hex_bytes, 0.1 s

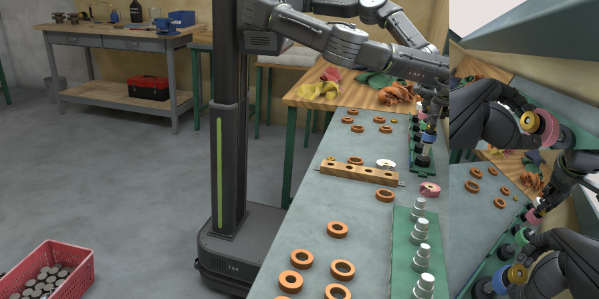R 622 419 1037, 1 100 0, 44 -1 90, 31, tips 13 18 104, 20 61 105, 6 61 105, -8 34 56, -18 33 50. L 698 422 1220, 0 100 0, -72 0 -69, 32, tips 12 -17 105, 20 -62 106, 5 -62 105, -8 -34 56, -18 -32 50. Base. Camera 563, 0 43 90, 100 0 0

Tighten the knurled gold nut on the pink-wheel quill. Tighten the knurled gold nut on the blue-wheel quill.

8027FC80B800800800AC87FF8368008067D28008007CE8008008008008008008007FB7FE807800800800AFE7FF7B880080085A80080083E801800800800800800800800800800
